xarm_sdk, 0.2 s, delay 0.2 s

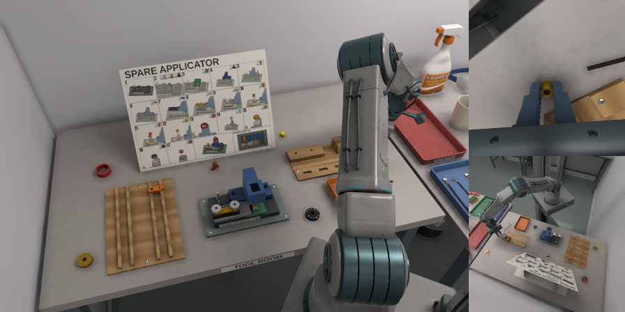R 119 -596 818, 17 3 -99, -17 99 0, 14. Base. Camera 102 371 1677, 31 -62 -72, -90 -43 -2
arm.set_servo_cartesian([118.5, -595.8, 818.2, -179.8, 9.7, -170.2])
arm.set_gripper_position(110)
base.move(0.0, 0.0, 0.0)

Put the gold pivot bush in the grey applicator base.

arm.set_servo_cartesian([119.9, -593.5, 878.3, -179.8, 9.7, -162.2])
arm.set_gripper_position(3)
base.move(0.1, 0.0, 0.0)
